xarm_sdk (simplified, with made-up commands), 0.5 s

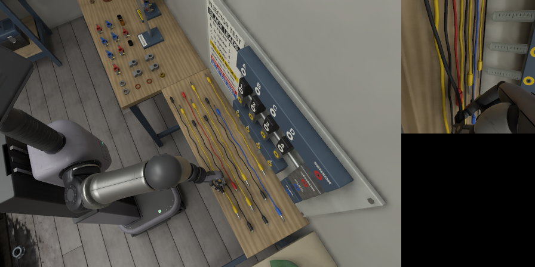R 448 -284 841, 4 -66 -75, 100 6 0, 2, tips 12 30 105, 13 50 106, 5 37 56, -8 34 51. Base. Camera 375 -426 1819, 10 38 -92, 89 -45 -8
arm.set_servo_cartesian([448.3, -283.8, 840.8, 180.0, 41.7, 93.5])
arm.set_gripper_position(16)
arm.move_thumb(11.9, 29.5, 104.8)
arm.move_index(12.9, 50.3, 106.2)
arm.move_middle(5.4, 37.0, 56.5)
arm.move_ring(-8.4, 33.8, 50.9)
base.move(0.0, 0.0, 0.0)

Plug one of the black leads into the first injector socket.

arm.set_servo_cartesian([492.5, -226.8, 936.7, 180.7, 40.6, 115.7])
arm.set_gripper_position(0)
arm.move_thumb(13.4, 39.1, 102.2)
arm.move_index(14.9, 40.3, 103.2)
arm.move_middle(5.4, 37.0, 54.3)
arm.move_ring(-8.4, 34.3, 48.9)
